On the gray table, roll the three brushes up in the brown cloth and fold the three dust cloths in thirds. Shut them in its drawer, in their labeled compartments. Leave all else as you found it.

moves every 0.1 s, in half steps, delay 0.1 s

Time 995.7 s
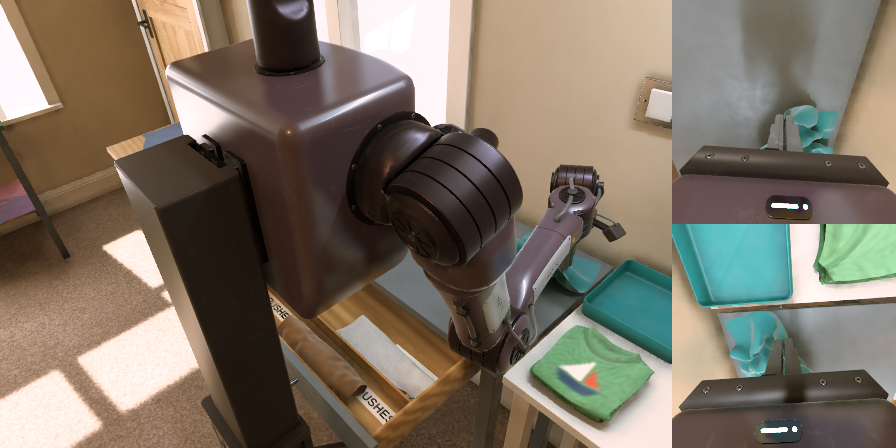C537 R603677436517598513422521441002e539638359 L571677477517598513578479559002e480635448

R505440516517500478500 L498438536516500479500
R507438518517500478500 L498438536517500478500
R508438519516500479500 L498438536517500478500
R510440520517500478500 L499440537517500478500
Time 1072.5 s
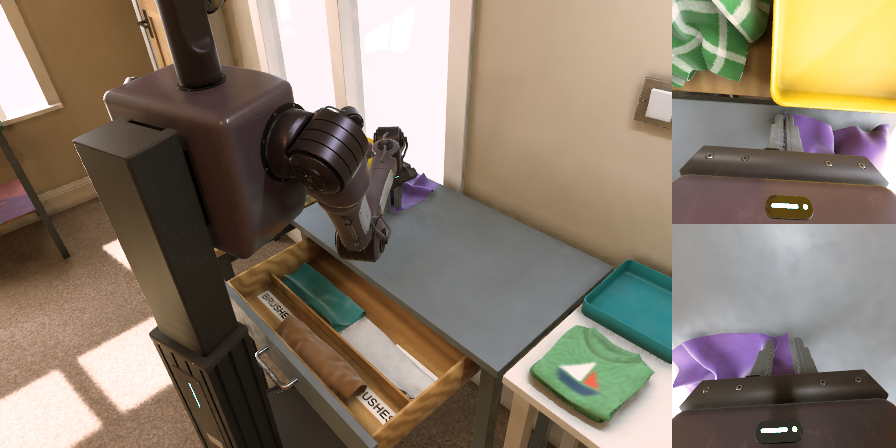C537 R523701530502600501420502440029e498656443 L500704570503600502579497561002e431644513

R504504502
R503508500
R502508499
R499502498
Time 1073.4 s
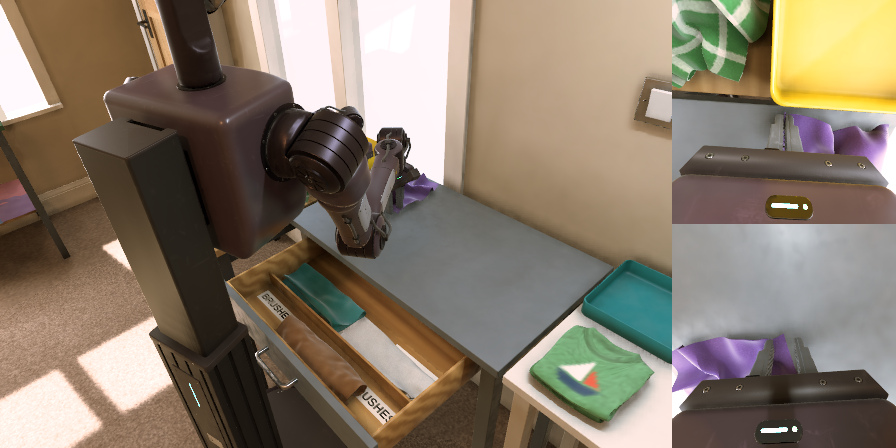C537 R524703531500600500420500439029e498655444 L500704570503600502579497561002e431644513

hold
R499502498
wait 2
R500502497
hold
R499502498
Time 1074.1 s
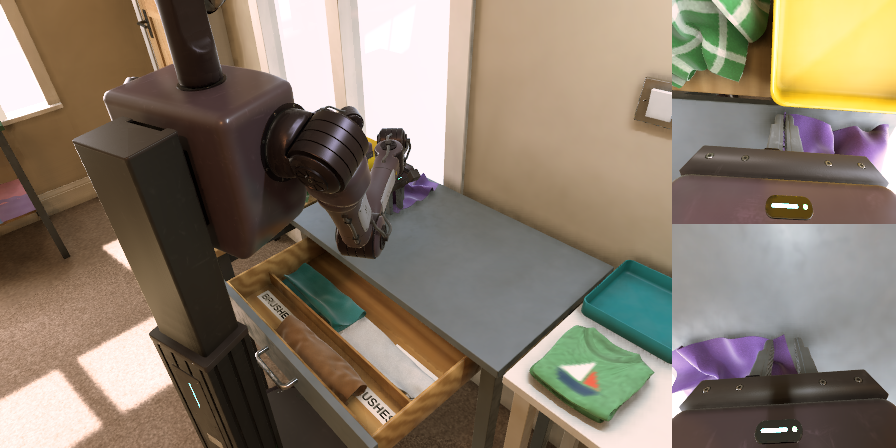C537 R524704531501600501420501439029e498655444 L500704570503600502579497561002e431644513

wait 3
R500502497502500496500
R500502497506500491500
R500500497508500490500
R500500497508502490500
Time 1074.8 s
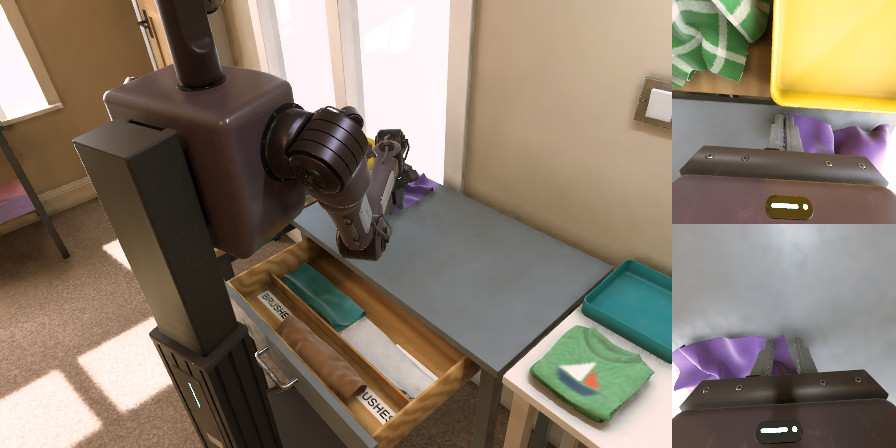C537 R525704531505600503421506440029e499657441 L500704570503600502579497561002e431644513

hold
hold
hold
hold
R500502500
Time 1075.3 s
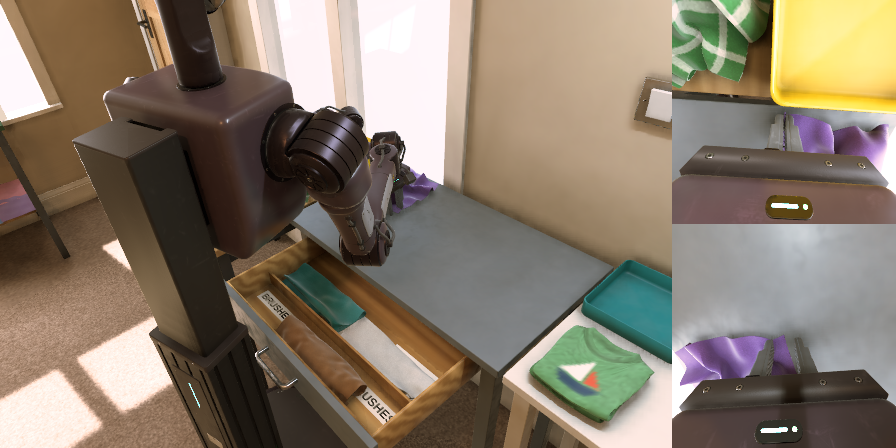C537 R525704531508599506420510440029e500657439 L500704570503600502579497561002e431644513

R500504500
hold
hold
hold
R500506500
hold
R500504500
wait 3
R500504500502500499497
R500504500502500499496
R500504500500500497508
hold
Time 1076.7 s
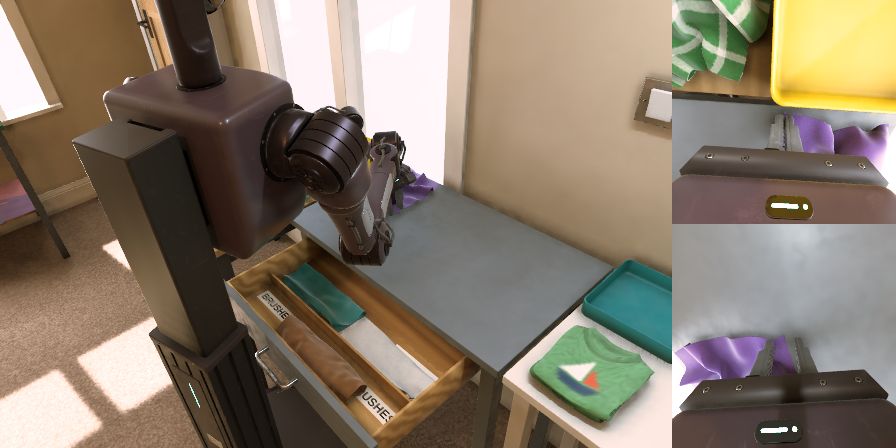C537 R524704531508599506420510440026e500657440 L500704570503600502579497561002e431644513

R502504499502500499497
hold
R502504499500500500500
hold
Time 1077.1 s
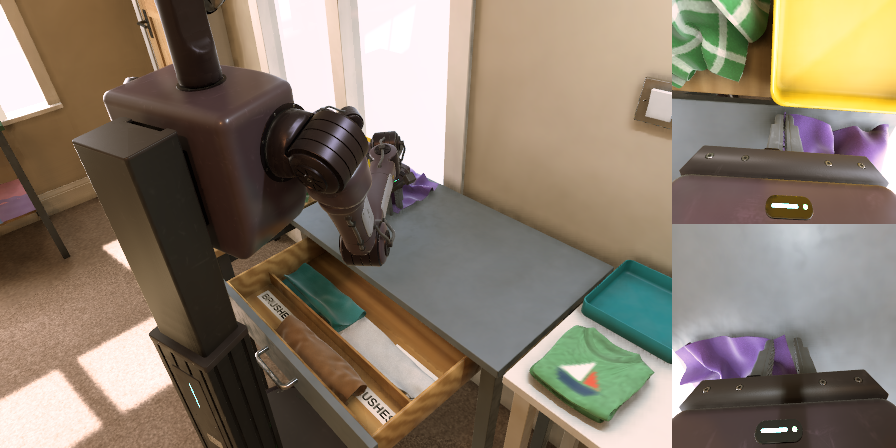C537 R525704531508599506420510440027e500657439 L500704570503600502579497561002e431644513

hold
R502504499500500500497
hold
R502502499501500497497
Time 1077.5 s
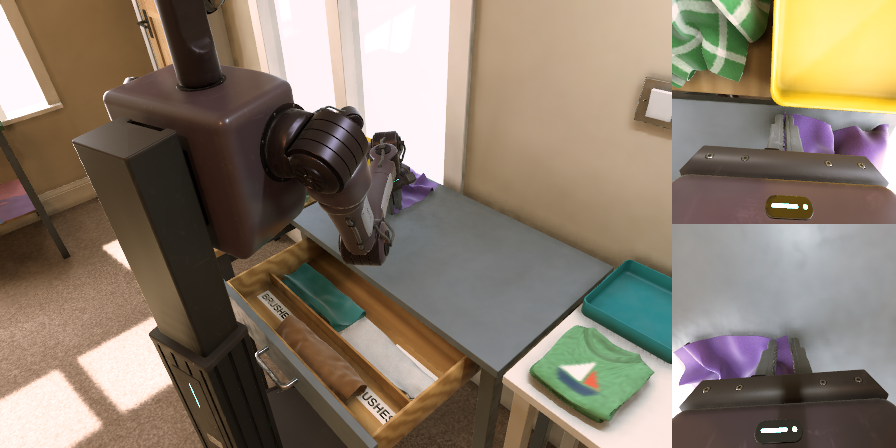C537 R524704531508600506421510440020e500657440 L500704570503600502579497561002e431644513

hold
R501504497500500500497
hold
R499504498500500500497
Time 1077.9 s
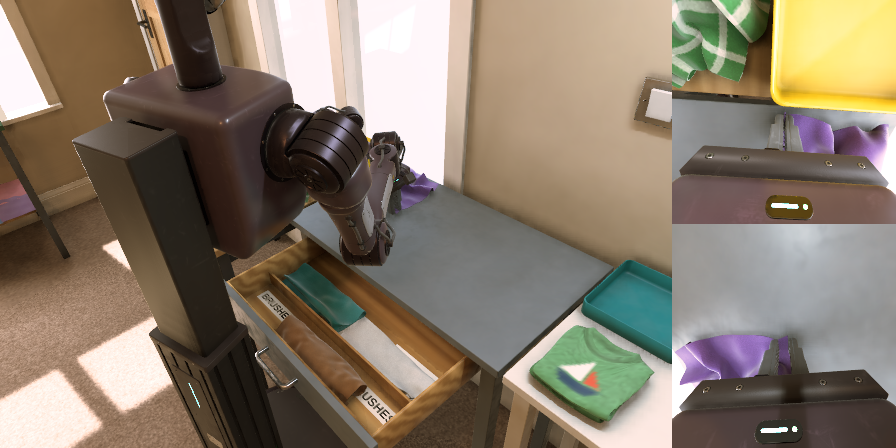C537 R525704531509599506421511440014e500657439 L500704570503600502579497561002e431644513

hold
R499506498500500500497
hold
R499506498498500501497
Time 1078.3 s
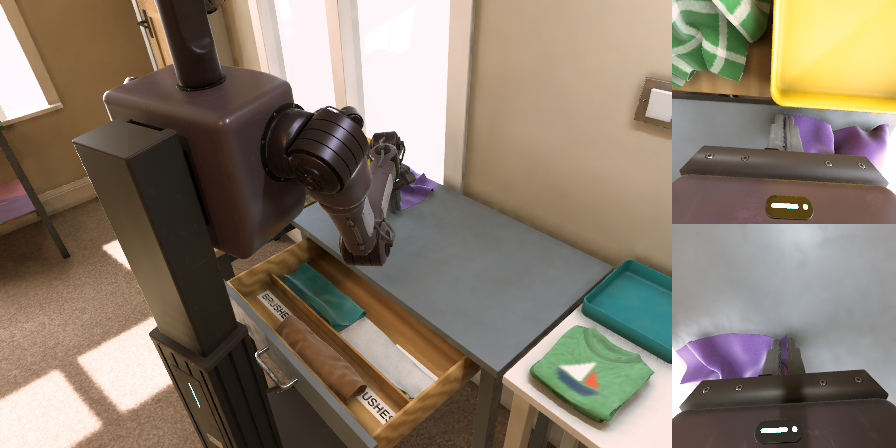C537 R525704531509599507421511440008e500657439 L500704570503600502579497561002e431644513

hold
R498506497498500501497
R498504497
hold
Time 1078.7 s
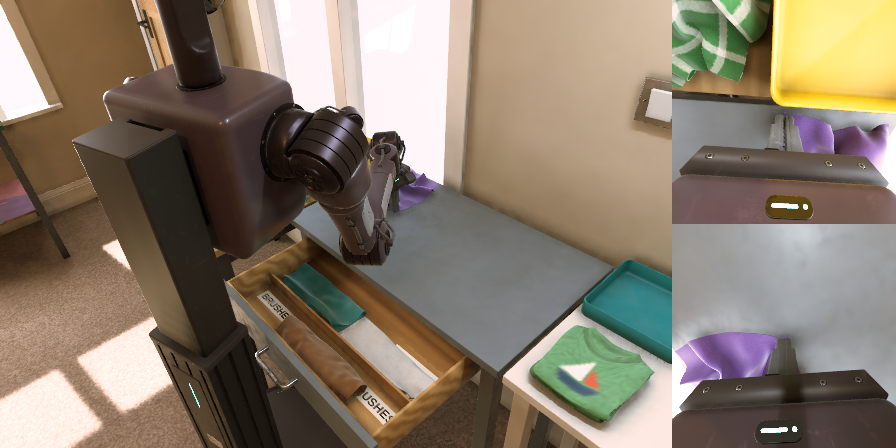C537 R525704531508599506421510440000e500657440 L500704570503600502579497561002e431644513

hold
hold
R500506497
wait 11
R499492498498500501500
R499484498497500502500
R499478498498500504500
R499474498498500504500
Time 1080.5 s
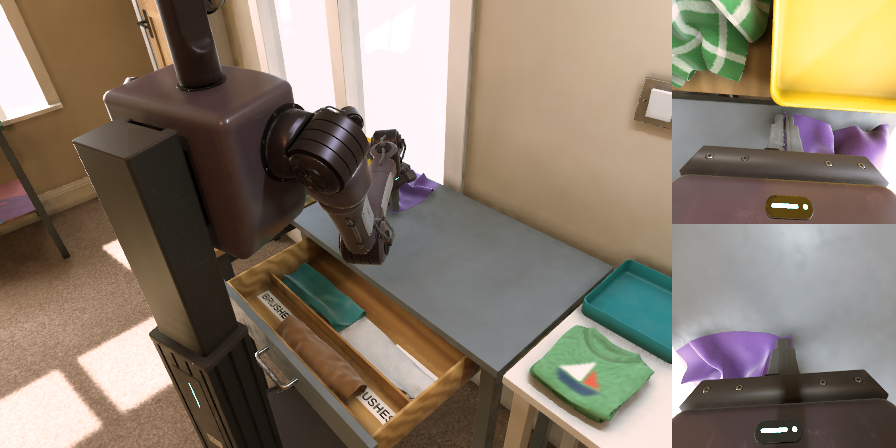C537 R525702531507600505420508440000e499657441 L500704570503600502579497561002e431644513

R499500498500500500500 L499498498
hold
hold
hold
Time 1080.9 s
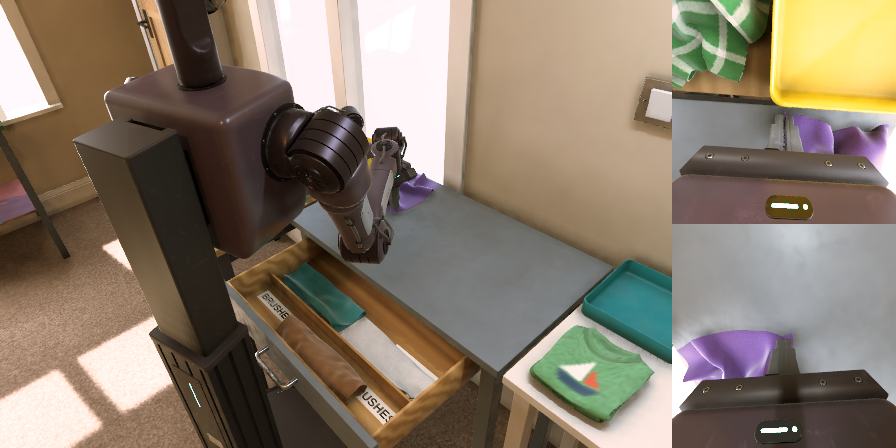C537 R525701531506600504420508440000e499657441 L500704571503600501579497561002e431644513

hold
R500496500500500500540
R503494500498500501540
R503492500498500501540
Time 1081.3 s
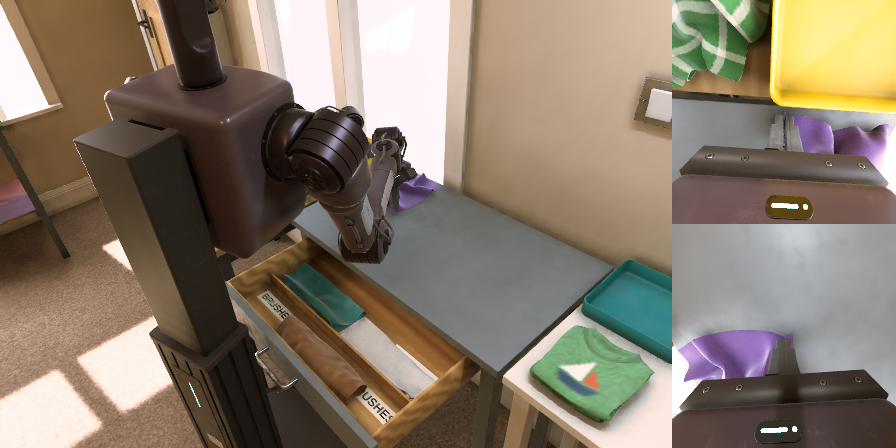C537 R525701531507600505420508440000e499657441 L500704570503600502579497561002e431644513

R501492502500500503540
R501492502500500503530
R503492500
R504492502498500501500
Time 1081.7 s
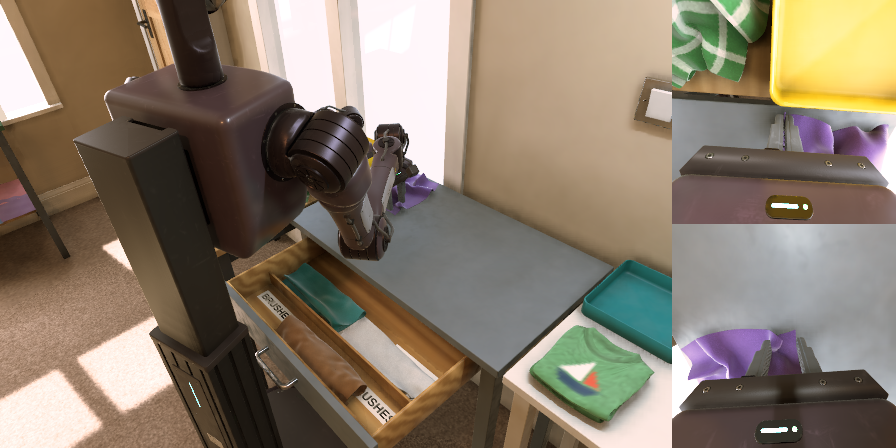C537 R526699532505600503420506440045e499656443 L500704570503600502579497561002e431644513

R504492502
R503492500498500501500
R503494500
R501492502500500503500
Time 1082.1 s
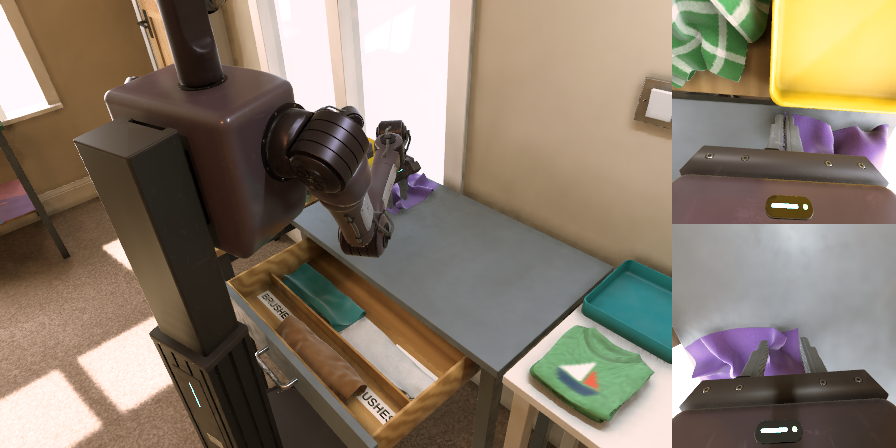C537 R526698533504600502420504440045e500655445 L500704570503600502579497561002e431644513

R501492502
R503492500498500501500
R503492500498500501500
R504492502500500503500
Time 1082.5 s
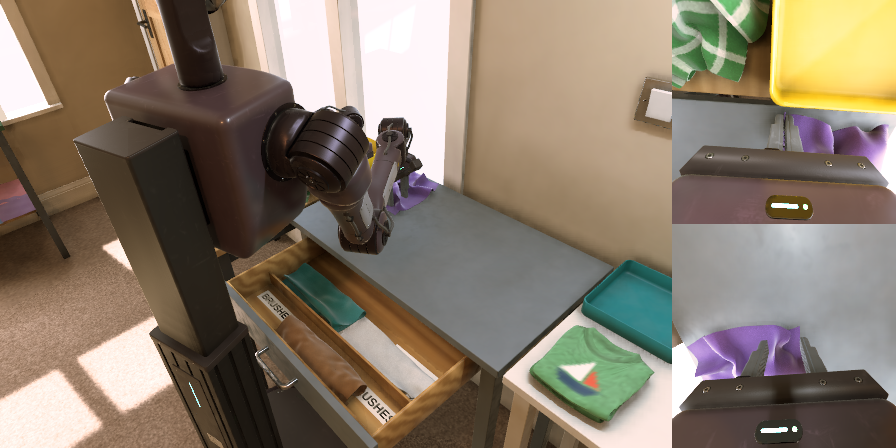C537 R527696533502600501420503440045e500654446 L500704570503600502579497561002e431644513

R503492500
R501492502498500501500
R501494502498500501500
R503496500
